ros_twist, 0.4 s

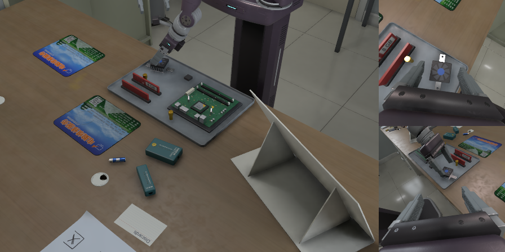R 274 -222 157, 40 70 -59, 88 -48 2, 94. L 395 -66 70, 24 -50 -83, -90 -44 0, 83. Base. Camera 1269 980 1002, -51 -51 -69, -71 70 0

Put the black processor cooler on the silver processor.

right_twist: {linear: {x: 0.000, y: 0.000, z: 0.000}, angular: {x: 0.00, y: 0.00, z: 0.00}}
right_gripper: {position: 0.094}
left_twist: {linear: {x: -0.001, y: 0.001, z: -0.048}, angular: {x: 0.00, y: 0.00, z: 0.02}}
left_gripper: {position: 0.070}
cmd_vel: {linear: {x: 0.000, y: 0.000}, angular: {z: 0.000}}
